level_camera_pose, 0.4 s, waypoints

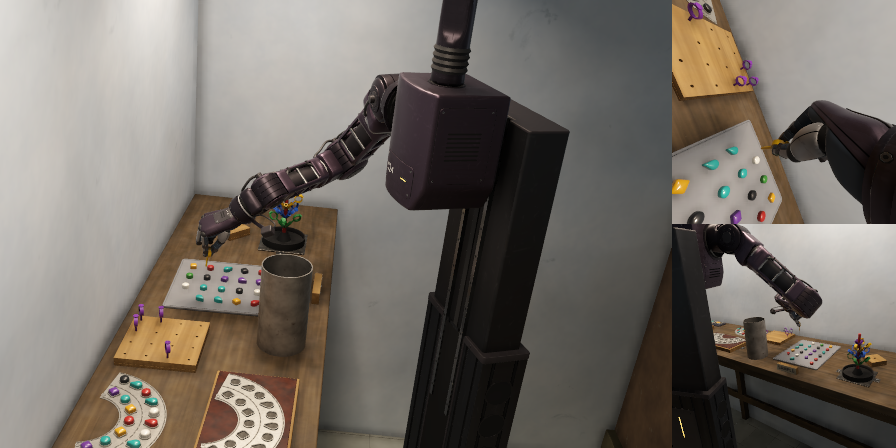R -208 761 1498, -22 94 27, -92 -11 -37, 0, tips 12 34 105, 14 44 106, 5 37 58, -8 34 51, -18 34 46. Base. Camera 1740, 4 41 91, 100 -10 0
R448690624478594527408489463000t500500500i500500500m500500500r500500500l500500500 B500500500

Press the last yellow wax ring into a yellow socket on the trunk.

R468685661484580558404502471000t501507498i501494498m500500501
